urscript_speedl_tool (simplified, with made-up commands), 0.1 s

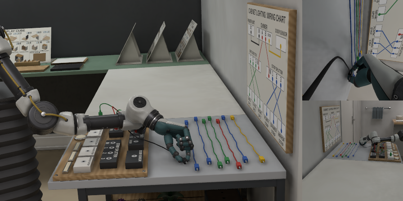R 73 530 1290, 21 67 -71, 96 0 28, 1, tips 15 34 124, 16 58 126, 6 43 73, -10 40 66, -21 39 59. Base. Camera 1363, -1 25 97, 100 6 0

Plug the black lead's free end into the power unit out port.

speedl(in_tool([-0.006, -0.003, -0.021, 0.00, 0.00, 0.00]), a=5)
rq_move(255)
set_thumb([0.000, 0.000, 0.000])
set_index([0.000, 0.000, 0.000])
set_middle([0.000, 0.000, 0.000])
set_ring([0.000, 0.000, 0.000])
set_little([0.000, 0.000, 0.000])
set_base([0.000, 0.000, 0.00])
